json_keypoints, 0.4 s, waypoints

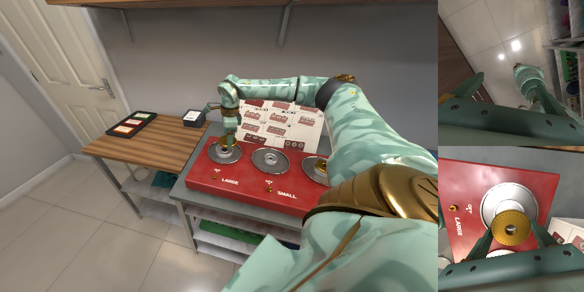R 481 -405 144, 0 0 -100, 80 -60 0, 78. L 357 354 283, 0 0 -100, 0 -100 0, 110. Base. Head -41 40. Camera 132 -55 521, 58 -50 -64, -65 -76 0
{"right": {"points": [481.0, -406.0, 263.8, 441.9, -375.9, 143.9, 520.3, -435.0, 143.7]}, "left": {"points": [357.4, 354.0, 403.2, 357.4, 289.0, 283.2, 357.3, 419.0, 283.3]}, "base": [0.0, 0.0, 0.000], "head": [-0.709, 0.697]}

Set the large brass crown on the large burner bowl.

{"right": {"points": [488.7, -395.0, 236.0, 454.0, -367.8, 116.0, 524.3, -420.8, 115.9]}, "left": {"points": [357.1, 353.8, 403.4, 357.2, 288.8, 283.4, 357.0, 418.8, 283.4]}, "base": [-0.1, 0.0, 0.000]}
